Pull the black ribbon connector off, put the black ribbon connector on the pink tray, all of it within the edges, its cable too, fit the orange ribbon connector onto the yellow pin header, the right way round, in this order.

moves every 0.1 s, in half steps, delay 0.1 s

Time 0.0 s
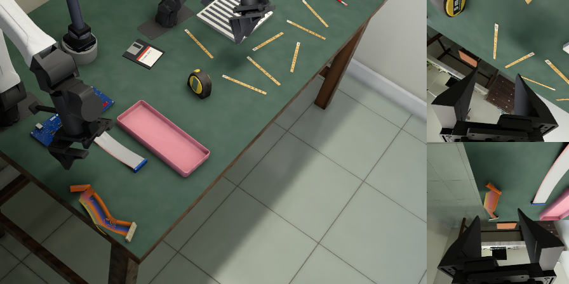C551 R473806470540587471547508588075 L576808586528583452537537585075

hold
R504494524501502501500
R510482561506506503493
R513474592507508501500
R511468602506508500500
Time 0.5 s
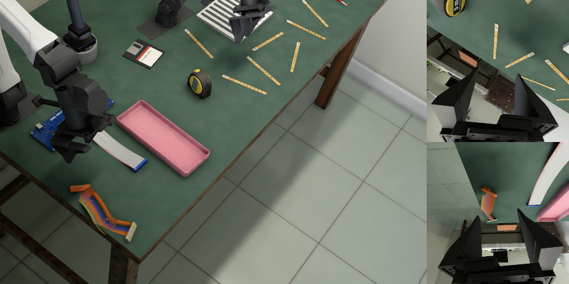C551 R474805477537589473549506587068 L576808586528583452537537585075

R507470606503510497500
R500478607501510499500
R493492609500510494500
R483510608500510494500
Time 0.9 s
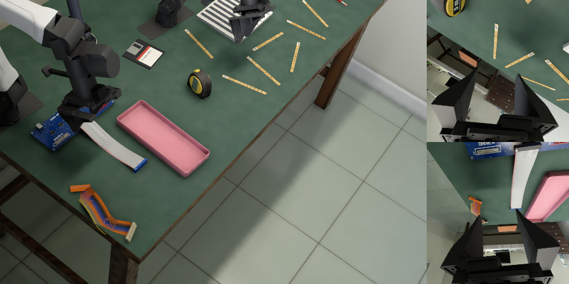C551 R475801497536589473554503584068 L576808586528583452537537585075

R473532600499508493500
R466550588497508492500
R475568559497506492500
R494580525
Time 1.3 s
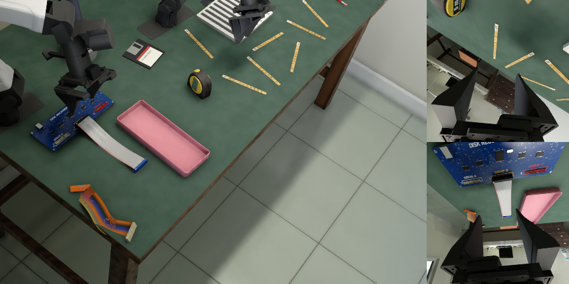C551 R471807516539587471559500581068 L576808586528583452537537585075

R507568504
R507538499
hold
hold
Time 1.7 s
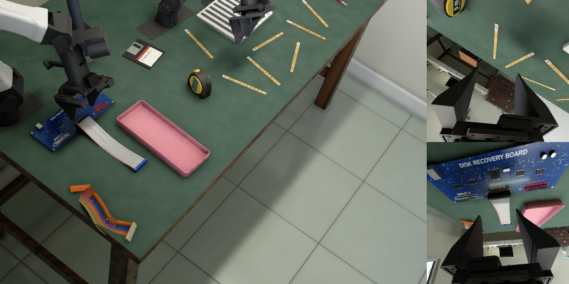C551 R472817518542586471560499580068 L576808586528583452537537585075

R497512497497500500494
R497536506500500494500
R499558513503502486500
R499562513
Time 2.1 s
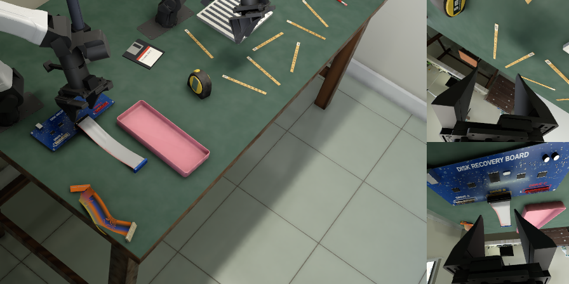C551 R472821518543585471560497580062 L576808586528583452537537585075

R501548507501502493500
R504526501
hold
hold
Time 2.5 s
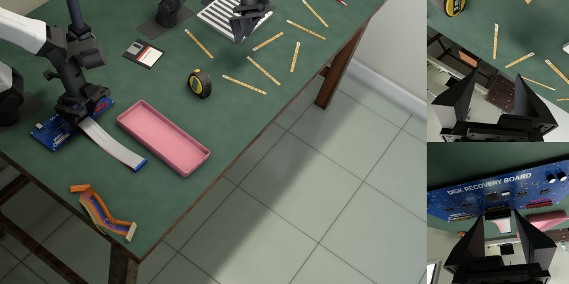C551 R472828520547584471560493580062 L576808586528583452537537585075

R497508500499500501460
R497508500499500501460
R499506499499500501460
R499506499500500500490
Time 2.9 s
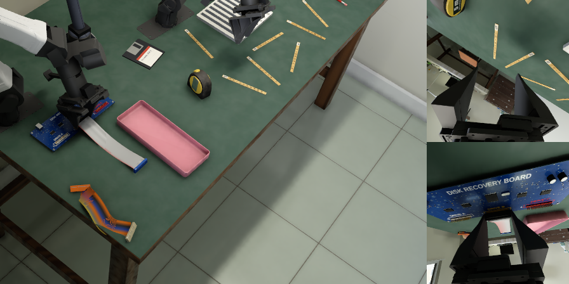C551 R472828520547584471560494580048 L576808586528583452537537585075

R499506499500500500490
R499506501500500500490
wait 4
R499488499
R500472500499500501500
R499456501
R500436497
R507412493497498497500
R513404487496500496500
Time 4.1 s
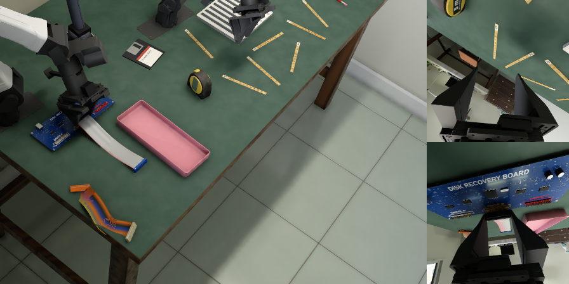C551 R472824520545584471561495579048 L576808586528583452537537585075

R518406479493500496500
R527402473492502497500
R538394470492502494500
R545392469493502493500
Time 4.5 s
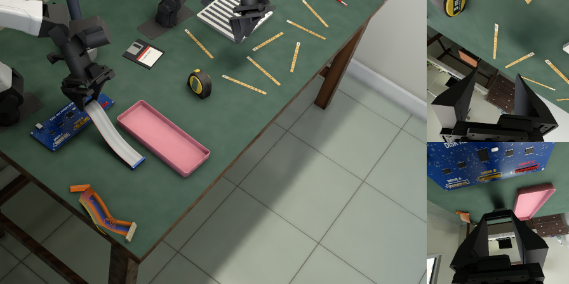C551 R477806517549581469560494580048 L576808586528583452537537585075

R551394466492502492500
R558398467493502493500
R566404470493504493500
R575410473494504492500
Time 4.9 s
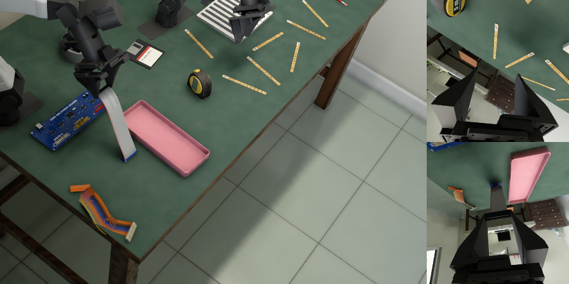C551 R486787512553577465560494580048 L576808586528583452537537585075

R589424479496504493500
R599442483497504497500
R607462491499504499500
R610474497500506500500
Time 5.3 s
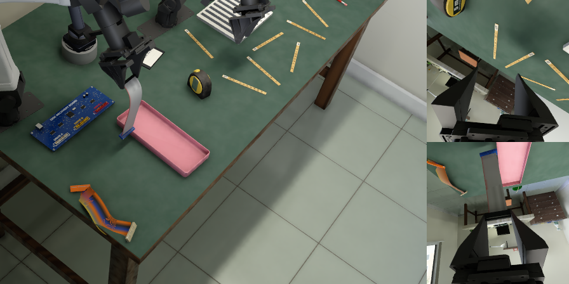C551 R503773508556574463561493579048 L576808586528583452537537585075

R607484500
R600490498499506501500
R581496498
R561498498
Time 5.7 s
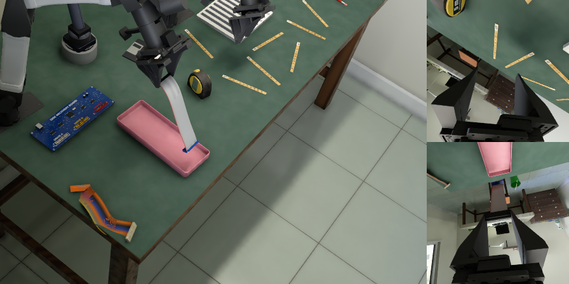C551 R523769509556574462563493578048 L576808586528583452537537585075

R534500500
hold
hold
hold
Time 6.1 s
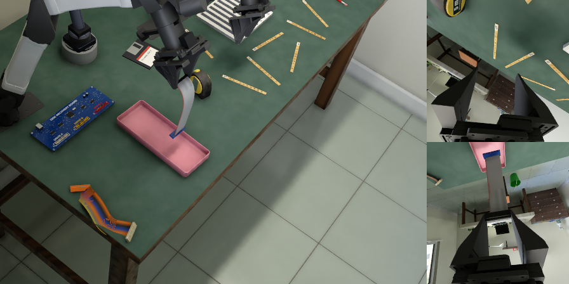C551 R530769509555574461563493577048 L576808586528583452537537585075

hold
hold
hold
hold
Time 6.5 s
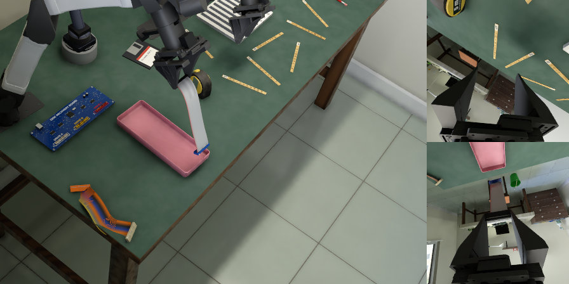C551 R530769509555574461563493577048 L576808586528583452537537585075

hold
hold
hold
hold
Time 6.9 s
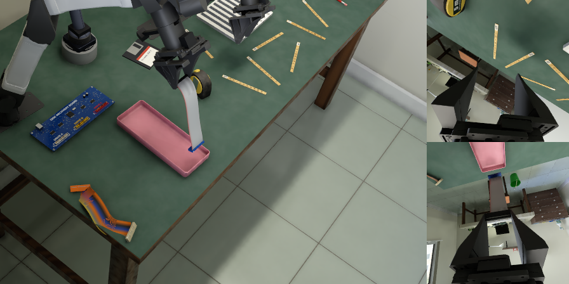C551 R530769509555574461563493577048 L576808586528583452537537585075

hold
hold
hold
hold
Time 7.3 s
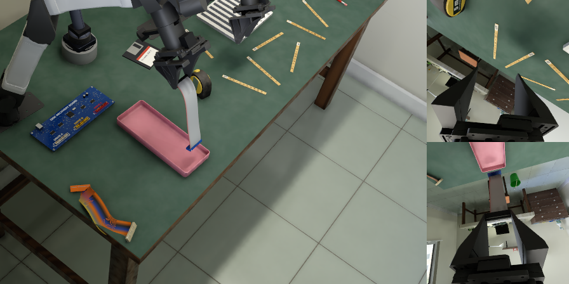C551 R530769509555574461563493577048 L576808586528583452537537585075

hold
hold
hold
hold
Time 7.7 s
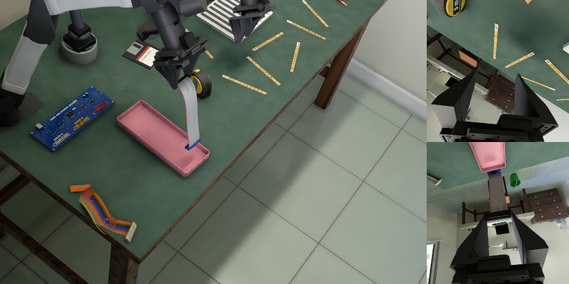C551 R530769509555574461563493577048 L576808586528583452537537585075

hold
hold
hold
hold
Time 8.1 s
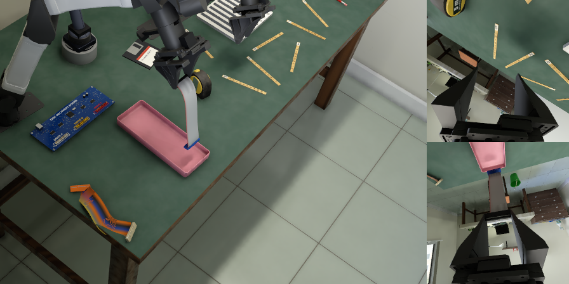C551 R530769509555574461563493577048 L576808586528583452537537585075

hold
hold
hold
hold
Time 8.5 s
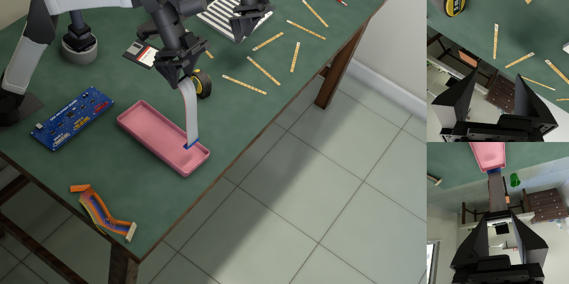C551 R530769509555574461563493577048 L576808586528583452537537585075

hold
R503538500
R499576501501502501500
R486602509501502504500
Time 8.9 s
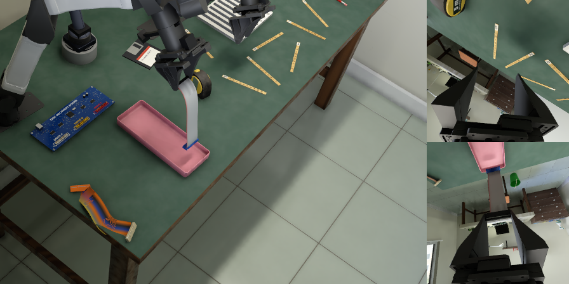C551 R531772509555574461563493577048 L576808586528583452537537585075

R473594521503502503500
R459572535
R445558547503500497500
R442554550504500499500
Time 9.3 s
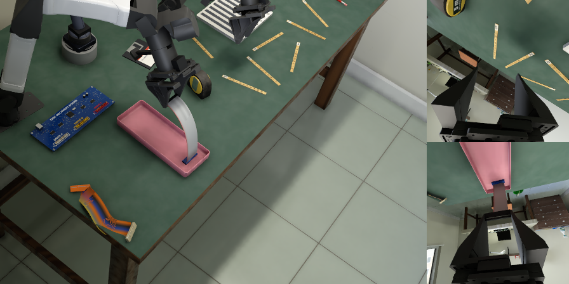C551 R526791513552577462564495577048 L576808586528583452537537585075

R444560548504502501500
R445570544504502504500
R448574544504500504500
R452578540504500504500
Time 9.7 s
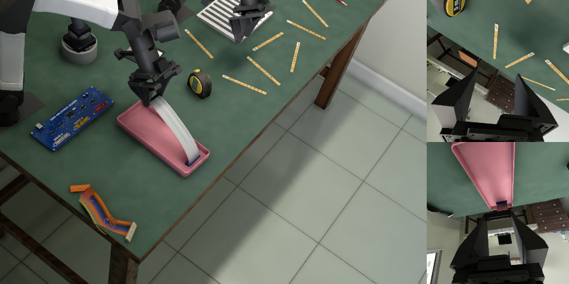C551 R515804522549580465564494577048 L576808586528583452537537585075

R458580534506502503500
R468584524504502501500
R477582517
R487572510501500499500
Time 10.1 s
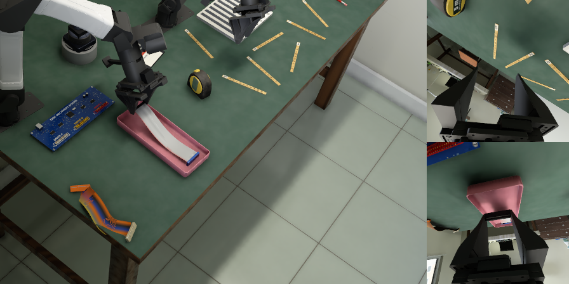C551 R507820528546582467565494576048 L576808586528583452537537585075

R493562507
R494544503
hold
hold
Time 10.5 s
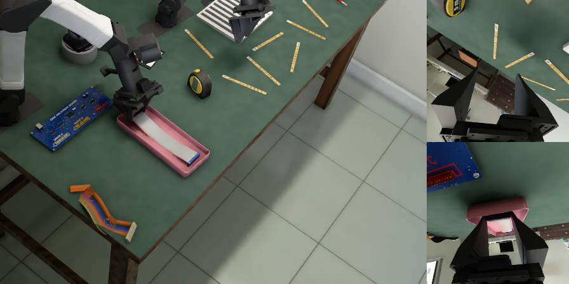C551 R507828529547582468564493576048 L576808586528583452537537585075

hold
R497510500499500501513
hold
hold
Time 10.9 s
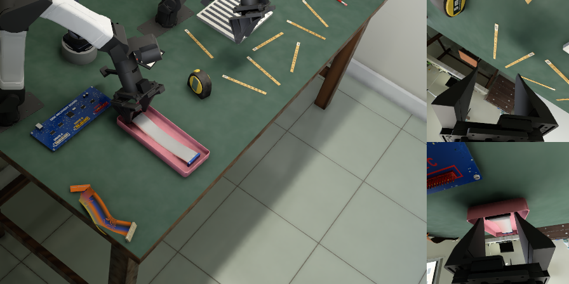C551 R507829529547582468564493576061 L576808586528583452537537585075

R496508501
R496502501
R497468500
R497434497
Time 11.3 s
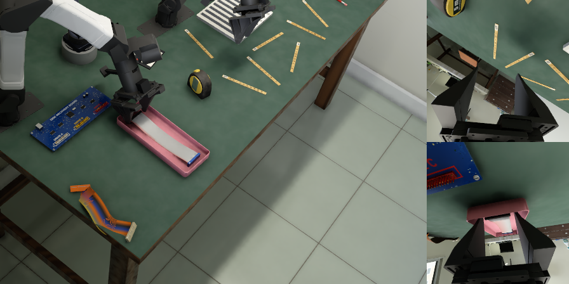C551 R506829529547582468564493576061 L576808586528583452537537585075

R499416490494492503500
R496424482489484506500
R489446469483474511500
R483464458479472516500
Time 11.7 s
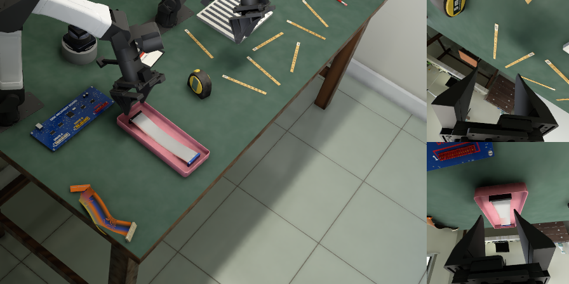C551 R504817526544583467557503582061 L576808586528583452537537585075

R482472453477470517500
R483474455476468518503
R483474455476468518500
R483474455477468517500
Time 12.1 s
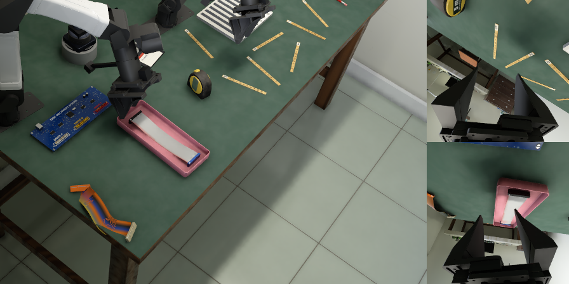C551 R500815519540584463540520589064 L576808586528583452537537585075

R482476453479468518500
R482478453477468520506
R479480453477468520500
R479478456479468521500
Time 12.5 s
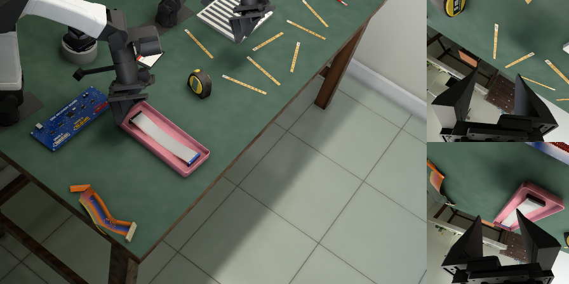C551 R497812512537584460517536592070 L576808586528583452537537585075

R477482455479468521500
R474488455479468524500
R474490455480468525500
R473490456480468528500
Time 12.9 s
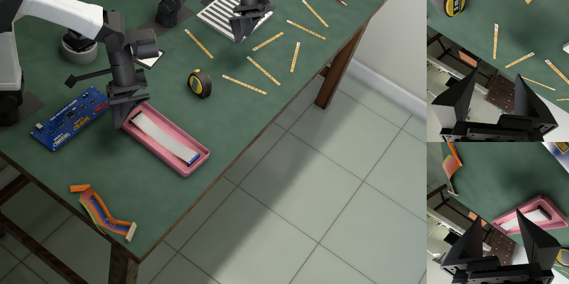C551 R494809504534584458492547588070 L576808586528583452537537585075

R472490458480468528500
R473492459480468525500
R473494456482468527500
R474494458483468528500
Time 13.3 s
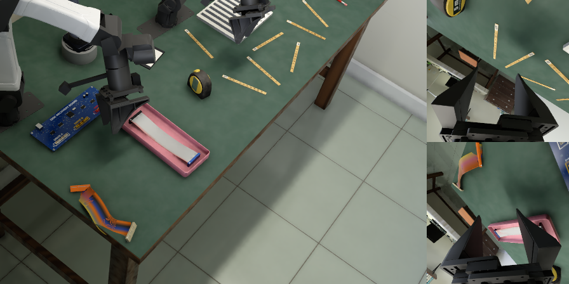C551 R490808498529584455466553577070 L576808586528583452537537585075

R476496459484468527500
R474496460484468527500
R474496460484468527500
R479496462483468528500
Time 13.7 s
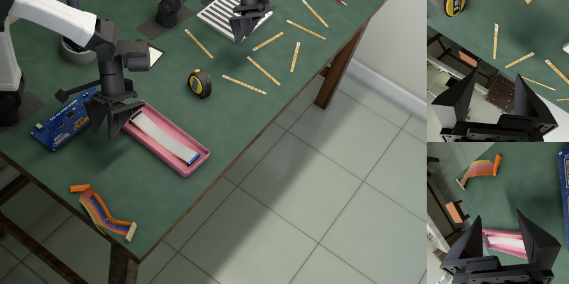C551 R486808491524585453441552562070 L576808586528583452537537585075

R477498463486468528500
R479500465487468530500
R477500466489468528500
R479500468489468528500
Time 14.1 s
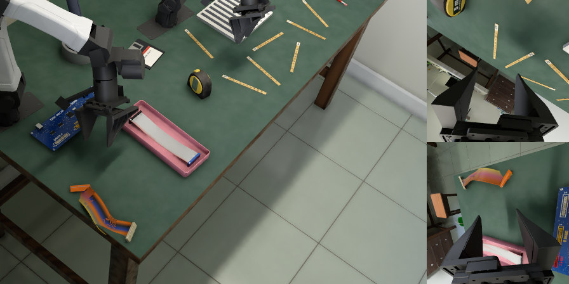C551 R483808485519585451421543544070 L576808586528583452537537585075

R476500468487468530500
R480500469489468528500
R482502470490466530500
R482502470492466528500
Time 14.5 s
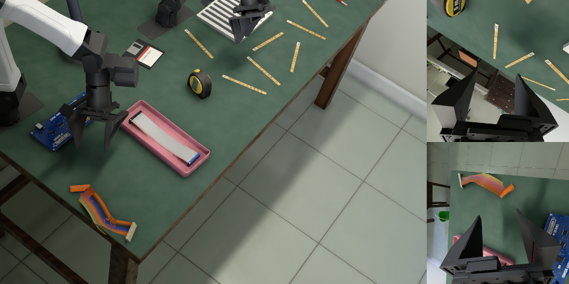C551 R480808480514585449407529523070 L576808586528583452537537585075

R483504472492468528500
R486506472492468528500
R487510473493468530500
R486516475493470527500
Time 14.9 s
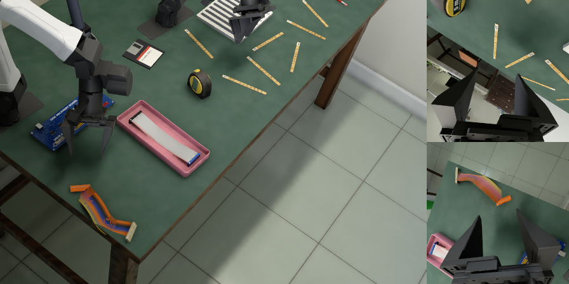C551 R477809475509585448401511501070 L576808586528583452537537585075

R489542475494480520500
R491564475496490510500
R494554480
hold
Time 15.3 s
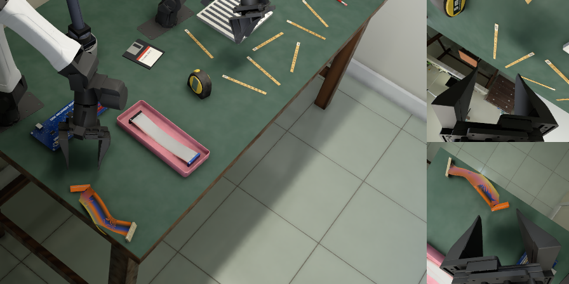C551 R476817471506584447401500489070 L576808586528583452537537585075

hold
R494508497
hold
R496510496500500500497
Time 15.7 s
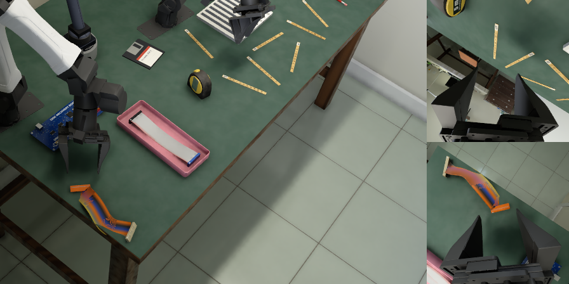C551 R476818470507584446401501489070 L576808586528583452537537585075

R497526486500504494500
R496546476500506489500
R496554479500506489500
R499550487
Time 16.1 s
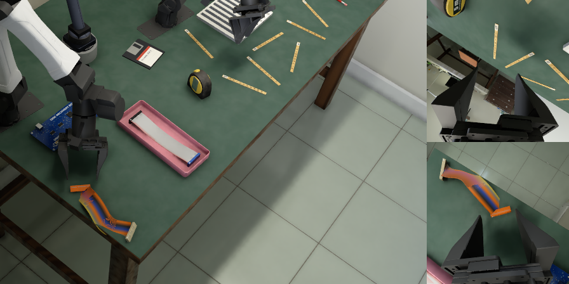C551 R476823467510583446401506492067 L576808586528583452537537585075

R500542494
R499534499503500500500
hold
R496514501
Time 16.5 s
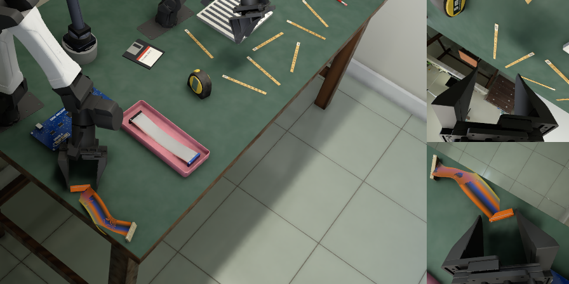C551 R476829466511583446401509493067 L576808586528583452537537585075

hold
R494510500501500501460
R494508500501500501460
R496508501501500501460
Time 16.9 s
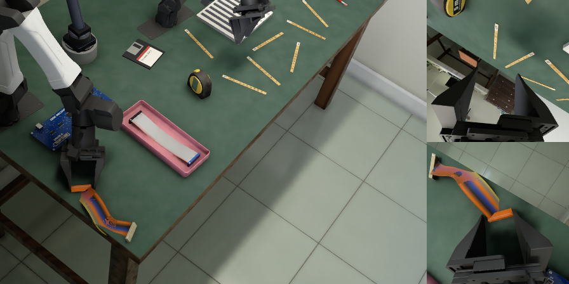C551 R476830466512583445401509493048 L576808586528583452537537585075

R496508501501500501490
R496508501503500503490
R494508500503500503490
hold
hold
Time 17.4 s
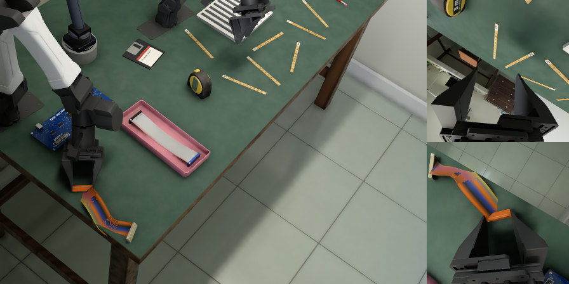C551 R476830466512583445401509493048 L576808586528583452537537585075

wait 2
R499470501503506497500
R503434500504514493500
R510420504506522483500
R516432507506528472500
R516448513507530467500
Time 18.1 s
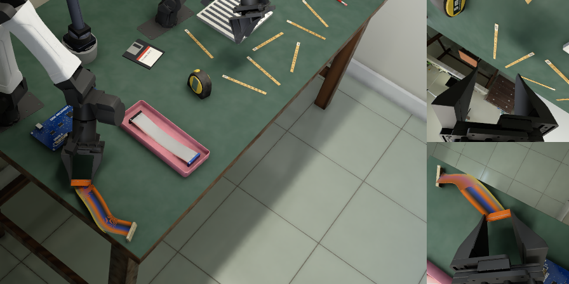C551 R476822466510584446401512500048 L576808586528583452537537585075

R517456517507530467500
R520456520508532466500
R520458523508532466500
R518458521508532466500
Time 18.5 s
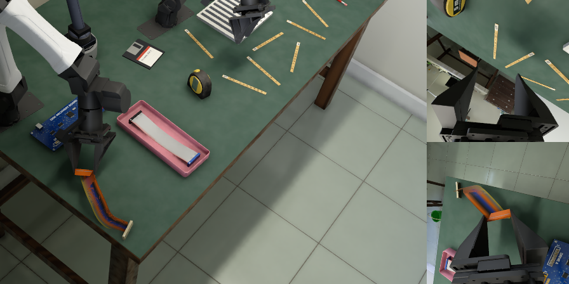C551 R478814469515584447407530521048 L576808586528583452537537585075

R517458523511530466500
R517460523513530467500
R517462523513532467500
R518462521513532467500
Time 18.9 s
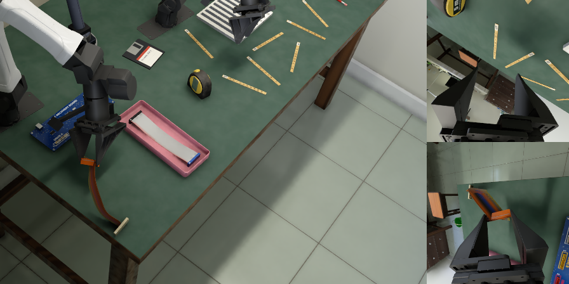C551 R481808472521584449421545541048 L576808586528583452537537585075

R518464521513532467500
R517466523513530467500
R517466525516530467500
R517466525516530467500
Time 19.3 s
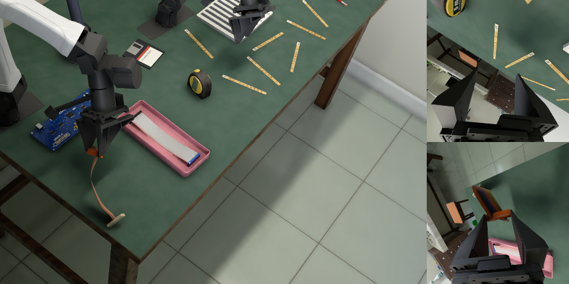C551 R483803476526583450441554560048 L576808586528583452537537585075

R518466524516532467500
R518468524516530467500
R518470524517530469500
R517470525518530470500
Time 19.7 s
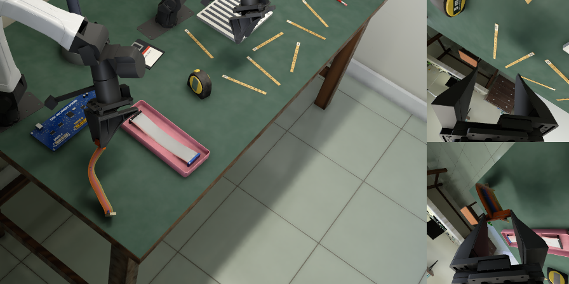C551 R486798480532582452465557575048 L576808586528583452537537585075

R517470525520530469500
R518474527520530469500
R518476527520530469500
R518476527521530470500
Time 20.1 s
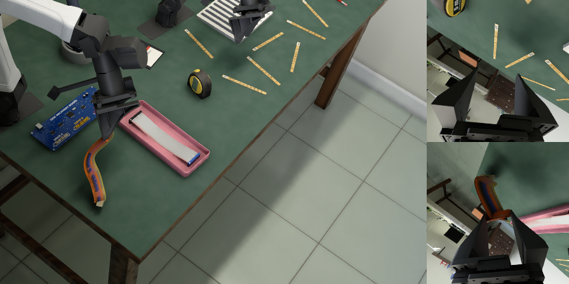C551 R489795484537581455491551585048 L576808586528583452537537585075

R518476527521530470500
R518478527521528470500
R517480528523528472500
R518478530523528472500
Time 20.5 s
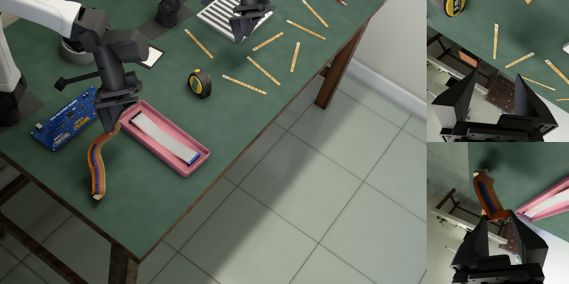C551 R492793488542580458517539590048 L576808586528583452537537585075

R521476530523530469500
R520478528524528470500
R521478527524528470500
R524478527524528470500
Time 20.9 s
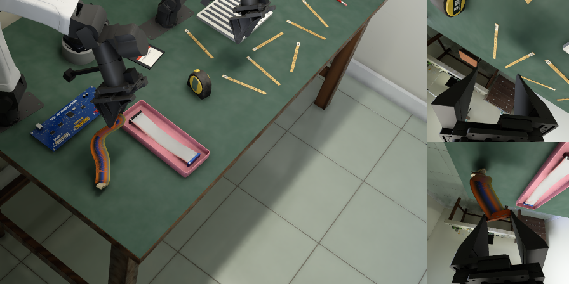C551 R494791492547579460539522589048 L576808586528583452537537585075

R525478525525528469500
R524478527525528469500
R523480525525526472500
R516486518517518480500
